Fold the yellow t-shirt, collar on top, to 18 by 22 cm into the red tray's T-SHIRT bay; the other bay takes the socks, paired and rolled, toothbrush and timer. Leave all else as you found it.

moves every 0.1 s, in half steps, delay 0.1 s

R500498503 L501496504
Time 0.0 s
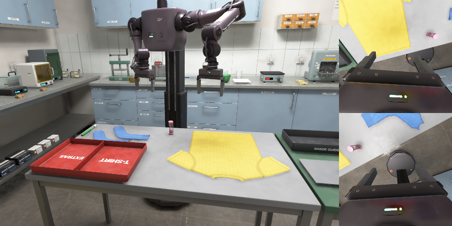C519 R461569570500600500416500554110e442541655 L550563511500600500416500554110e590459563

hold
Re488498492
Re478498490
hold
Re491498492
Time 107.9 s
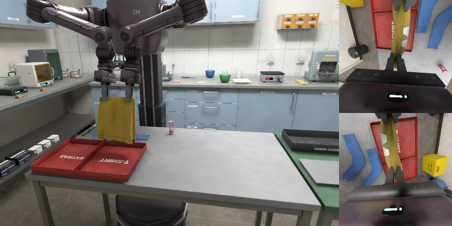C519 R425561484498596474475474407007e361461500 L453561476488596476524526594008e520468459

R501502517506496498500 L504502523507496499500e489488499
R500504516506496498500 L504504523506496500500
R501502517506494498500 L503502521504496499500
R502498514504496499500 L501498517504496499500e489494496
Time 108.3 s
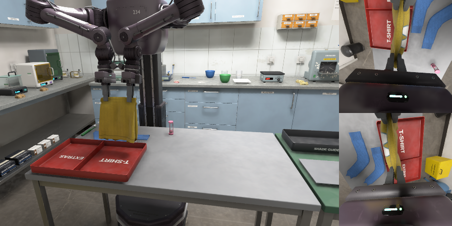C519 R425562487500598478478479405007e358462502 L453562481490598480520521596008e518467459

R500502513504496499500 L503502516506496498500e492490499
R502502512 L502500514e489488499
R502500509503498500500 L502500512502498499500e490484501
R501500507 L502500509
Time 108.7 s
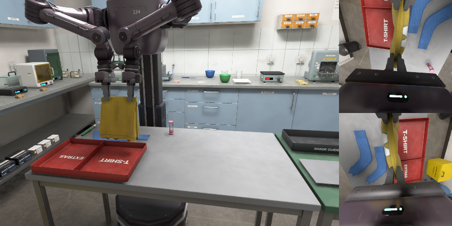C519 R425562490502598481481481404007e358463502 L453562484491598483519518597008e515464459

L502498506
L501498504
hold
hold
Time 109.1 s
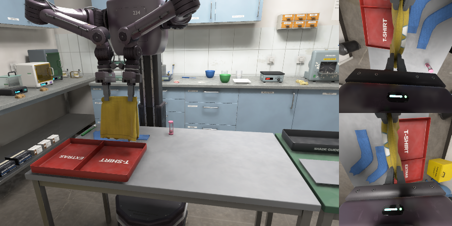C519 R425562490502598481481482403007e358463502 L453562485492598483518518597008e514463459

R501498504
hold
hold
hold
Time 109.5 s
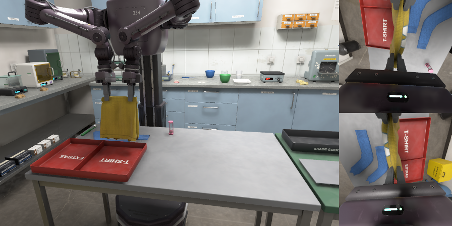C519 R425562490502598481481482403007e358463502 L453562485492598483518518597008e514463459

hold
hold
hold
hold
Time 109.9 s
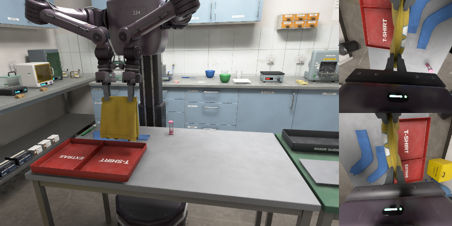C519 R425562490502598481481482403007e358463502 L453562485492598483518518597008e514463459

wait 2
R501500507503500500500 L502498509503498500500
R503500513504500499500 L503498513504500499500
R504498517506498498500 L504500517506500498500
R504498520507498499500 L504500520507500499500
R504500523507500499500 L504500523507500499500
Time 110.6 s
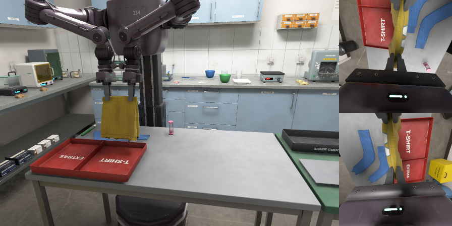C519 R426562493503599485482486403007e357463503 L454562487492599487518514597008e515464459

R505500525507500499500 L507500523507500499500
R505500525507500499500 L505500525507500499500
R505500525507500499500e502498499 L505500525509500498500
R505500525509500498500e500496500 L505500525509500498500
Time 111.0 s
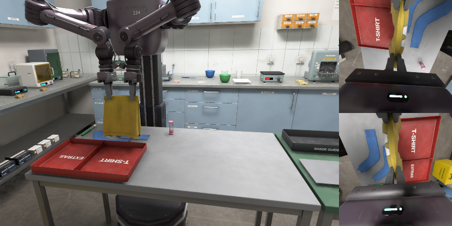C519 R426562497503599490481491402007e357464503 L455562492493599492518509598008e515465459

R504500523509500498500 L505500525507500499500
R504502523507500499500 L505502525507500499500
R504502520507500499500 L504502520507500499500
R504502517 L504500517506500498500
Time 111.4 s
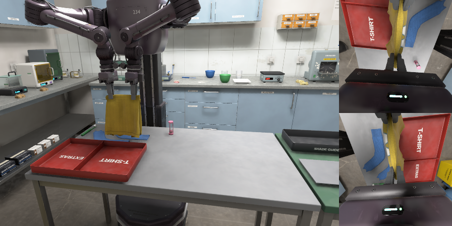C519 R427563502505600496481497402007e357464503 L456563497494600498518503598008e515466459

R503502516504500499500 L505500515504500499500
R502502512 L502502512503500500500
R501502507 L502504509503500500500
R501506504 L501506504
